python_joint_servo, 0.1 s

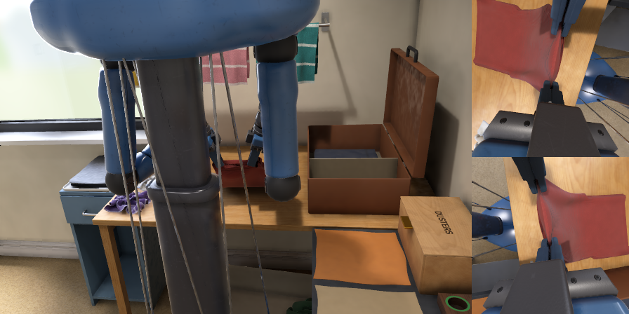R joints -12 -16 138 20 -109 -77, 326 -88 944, 12 36 -93, 98 10 17, 7. L joints -32 -17 139 10 -102 -50, 312 28 944, 19 -32 -93, -98 -11 -17, 5. Torso joints 708. Base. Camera -979 -345 1516, 90 22 -38, 20 -98 -8
right.servo_j([-0.215, -0.280, 2.410, 0.351, -1.903, -1.336])
right.gripper.move(0.007)
left.servo_j([-0.550, -0.289, 2.420, 0.178, -1.781, -0.875])
left.gripper.move(0.005)
torso.move(0.708)
base.move(0.000, 0.000, 0.000)

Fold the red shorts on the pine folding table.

right.servo_j([-0.201, -0.265, 2.465, 0.371, -1.933, -1.339])
right.gripper.move(0.004)
left.servo_j([-0.552, -0.272, 2.477, 0.163, -1.815, -0.887])
left.gripper.move(0.002)
